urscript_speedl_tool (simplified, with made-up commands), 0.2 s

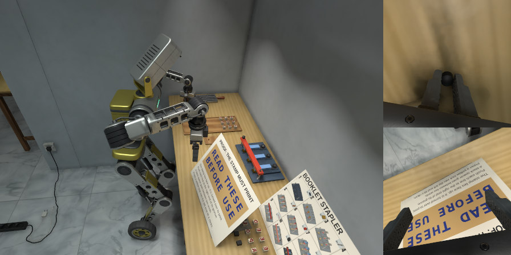R 40 681 710, 0 100 0, 3 0 100, 110. L 4 995 1520, 0 100 0, -93 0 38, 18. Base. Camera 1009, 2 63 78, 100 -4 0

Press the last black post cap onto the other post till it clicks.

right: speedl(in_tool([0.000, 0.000, 0.000, 0.00, 0.00, 0.00]), a=5)
right: rq_move(0)
left: speedl(in_tool([0.000, 0.000, 0.000, 0.00, 0.00, 0.00]), a=5)
left: rq_move(230)
set_base([0.000, 0.000, 0.00])
